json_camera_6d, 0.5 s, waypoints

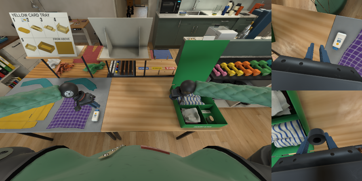R 318 48 753, -2 34 94, -100 4 -4, 52. L -280 113 649, 43 55 71, -90 26 34, 20. Base. Head 0 52. Camera 764, 0 -61 -79
{"right": {"position": [0.318, 0.048, 0.753], "rotation": [0.052, 0.941, -0.335, -0.998, 0.042, -0.036], "gripper": 0.052}, "left": {"position": [-0.280, 0.113, 0.649], "rotation": [-0.003, 0.792, -0.610, -0.903, 0.260, 0.342], "gripper": 0.020}, "base": [0.000, 0.000, 0.000], "head": [0.002, 0.906]}

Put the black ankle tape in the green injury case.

{"right": {"position": [0.500, 0.093, 0.716], "rotation": [-0.002, 0.932, -0.363, -1.000, -0.002, 0.000], "gripper": 0.050}, "left": {"position": [-0.279, 0.113, 0.649], "rotation": [-0.003, 0.792, -0.611, -0.903, 0.261, 0.342], "gripper": 0.020}, "base": [0.000, 0.000, 0.000], "head": [0.000, 0.905]}
